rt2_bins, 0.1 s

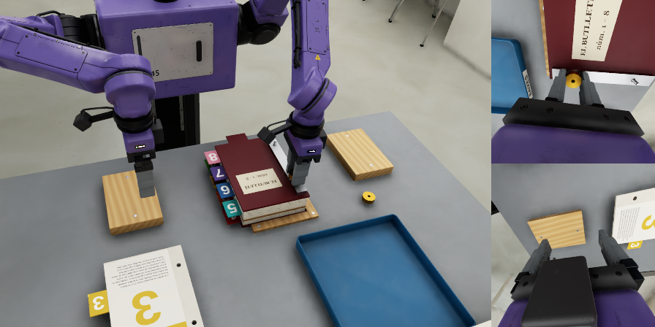R 470 -143 136, 0 0 -100, 100 -1 0, 94. L 511 178 85, 0 0 -100, -99 11 0, 28. Base. Camera 1090 -183 726, -68 28 -68, 33 94 6

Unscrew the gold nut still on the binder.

0 128 128 128 128 128 128 0 128 128 128 128 128 91 145 128 128 128
